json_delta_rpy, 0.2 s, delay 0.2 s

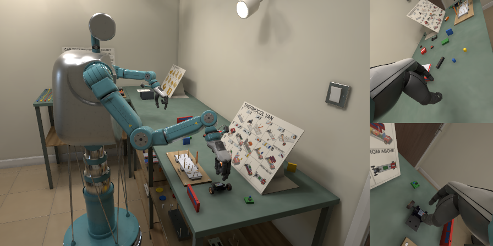R 481 -556 75, 0 0 -100, 5 -100 0, 18, tips 15 23 124, 15 70 125, 6 43 75. L 441 271 112, 0 0 -100, -70 71 0, 24, tips 15 -19 124, 15 -74 126, 6 -44 74. Base. Camera 57 -1299 600, 31 88 -35, 95 -32 4

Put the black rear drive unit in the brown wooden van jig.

{"right": {"position": {"x": -0.4, "y": -0.2, "z": -19.0}}}
